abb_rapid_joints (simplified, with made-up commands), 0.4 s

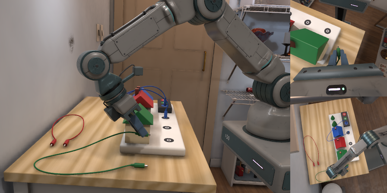R joints -5 45 11 80 -5 91 -3, 523 107 95, -57 -10 -81, -31 94 10, 12. Torso joints 502. Base. Camera 609 735 352, -14 -96 -24, -99 13 5
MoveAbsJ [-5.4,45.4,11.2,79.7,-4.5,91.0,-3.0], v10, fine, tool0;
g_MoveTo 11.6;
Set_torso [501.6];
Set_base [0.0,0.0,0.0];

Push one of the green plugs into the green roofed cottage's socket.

MoveAbsJ [-0.4,29.5,15.0,91.6,-2.5,80.2,-12.8], v200, fine, tool0;
g_MoveTo 0.0;
Set_base [0.3,0.0,0.0];
